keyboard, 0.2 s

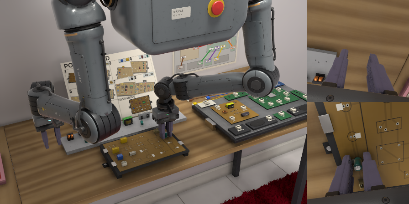R 32 811 1193, 0 100 0, -90 0 -44, 21. L -381 747 1058, 0 100 1, -89 0 -45, 34. Base. Camera 840, -1 49 87, 100 2 0

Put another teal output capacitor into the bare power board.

R> r6
